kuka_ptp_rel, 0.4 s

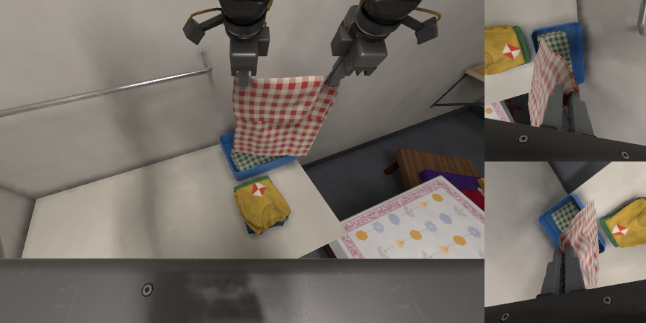R joints 144 27 -124 116 -62 20 85, 520 -216 521, 34 0 -94, -94 0 -34, 3. L joints 135 -1 -107 97 -69 23 98, 519 -3 521, 34 0 -94, 94 0 34, 8. Torso joints 855. Base. Head 0 56. Camera 123 0 759, 56 0 -83, 0 -100 0

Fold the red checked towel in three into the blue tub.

R: PTP_REL {A1 -0.17, A2 -0.07, A3 -0.09, A4 -0.30, A5 0.04, A6 0.00, A7 -0.22}
R: GRIP(5.4)
L: PTP_REL {A1 -0.12, A2 -0.07, A3 -0.16, A4 -0.31, A5 0.05, A6 0.03, A7 -0.25}
L: GRIP(5.5)
